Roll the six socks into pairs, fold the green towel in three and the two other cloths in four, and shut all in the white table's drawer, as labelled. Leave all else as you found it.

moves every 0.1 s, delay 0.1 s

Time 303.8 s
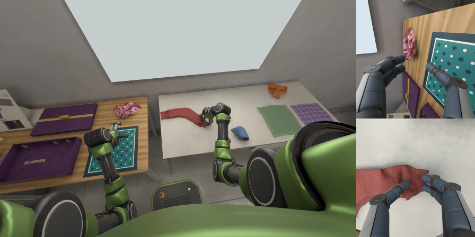C557 R551703376497600502576504435022t500480645i512519647m488520647e555653278 L408668342490558581507581442042t500530645i512471647m488471647e444655234 E489557

hold
R500501499
Rt500499501
hold
L500499499
Rt500505500i500494500m500495500
hold
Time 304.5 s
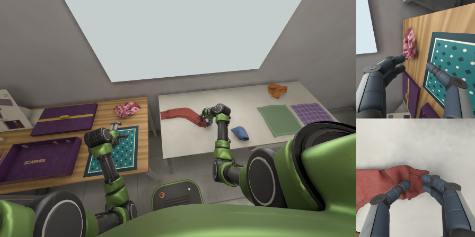C557 R551704376497600503576504435022t500480646i512519647m488519647e555653278 L408668342490558581507581442042t500530645i512471647m488471647e444655234 E489557

Rt500505500i500494500m500495500
Rt500505500i500494500m500494500
Rt500505500i500494500m500495500
Rt500505500i500494500m500494500
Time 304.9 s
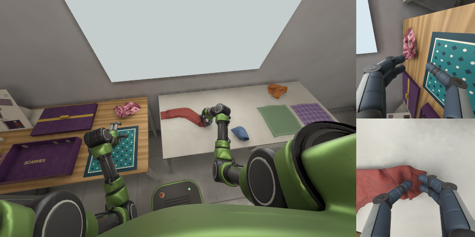C557 R551704376497600503576504435011t500485645i512513647m488514647e555653278 L408668342490558581507581442042t500530645i512471647m488471647e444655234 E489557

Rt500505500i500493499m500494500
Rt500505500i500493499m500494500
Rt500505500i500494500m500494500
Rt500505500i500495500m500494499
